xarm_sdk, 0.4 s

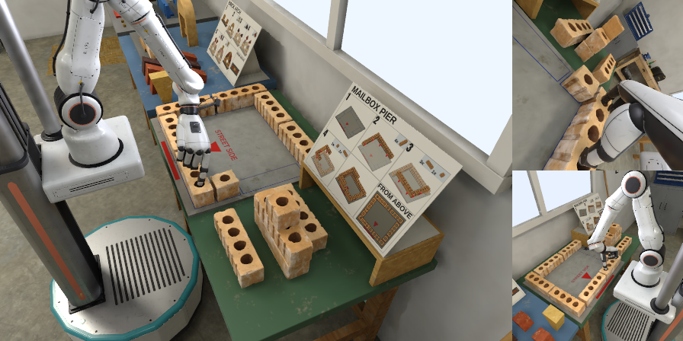R 346 -97 77, -29 -1 -96, 2 -100 0, 84, tips 23 -4 176, 22 138 178, 9 64 89, -14 61 80, -31 59 73. Base. Camera 167 -1084 961, 29 68 -67, 92 -40 -1
arm.set_servo_cartesian([346.5, -96.9, 77.4, 179.9, 17.2, 0.8])
arm.set_gripper_position(523)
arm.move_thumb(23.2, -4.4, 176.4)
arm.move_index(21.5, 137.8, 177.9)
arm.move_middle(8.9, 63.6, 88.8)
arm.move_ring(-14.3, 61.1, 79.9)
arm.move_little(-31.1, 59.0, 72.8)
base.move(0.0, 0.0, 0.0)

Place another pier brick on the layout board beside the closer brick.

arm.set_servo_cartesian([346.1, -96.1, 77.3, 179.8, 17.3, 0.8])
arm.set_gripper_position(543)
arm.move_thumb(23.3, -6.7, 176.3)
arm.move_index(21.5, 140.4, 178.8)
arm.move_middle(8.9, 63.6, 88.7)
arm.move_ring(-14.5, 61.5, 79.5)
arm.move_little(-30.5, 58.8, 73.3)
